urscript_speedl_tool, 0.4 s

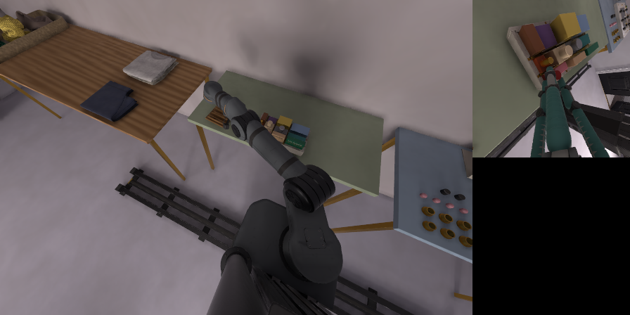R 108 680 541, 71 71 -5, 70 -71 -4, 27. Base. Camera 755, 0 89 46, 100 0 0

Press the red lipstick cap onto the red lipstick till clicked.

speedl(in_tool([0.000, 0.000, 0.000, 0.00, 0.00, 0.00]), a=5)
rq_move(171)
set_base([0.000, 0.000, 0.000])
